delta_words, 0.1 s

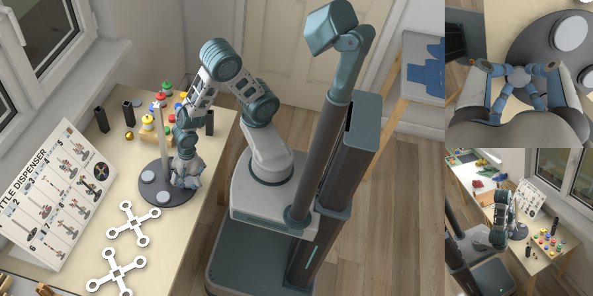R -98 1247 829, 1 100 -1, -59 2 81, 40, tips 0 -29 156, 29 0 156, 0 31 157, -30 0 156. Base. Camera 1281, 2 78 62, 100 -2 0

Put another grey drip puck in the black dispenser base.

R near 1 close 2t500498500i501500500m500501500r498500500 B500500500
